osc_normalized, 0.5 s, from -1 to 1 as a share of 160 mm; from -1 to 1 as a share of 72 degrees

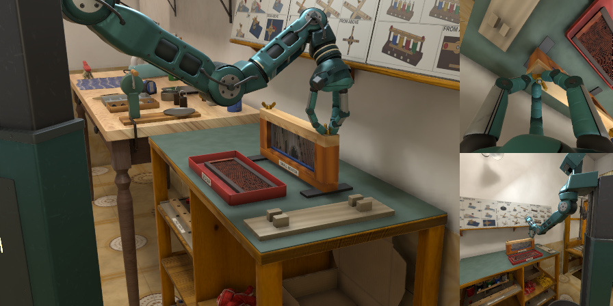R 474 -361 166, 0 0 -100, 49 87 0, 11, tips 0 -10 152, 16 9 153, -11 6 151. Base. Camera -702 -753 481, 83 47 -29, 48 -87 -3

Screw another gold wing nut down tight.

[-0.001, 0.001, -0.002, 0.000, 0.002, 0.001, 0.80, 0.000, -0.105, 0.050, 0.134, 0.080, 0.067, -0.097, 0.054, 0.050, 0.000, 0.000, 0.000]
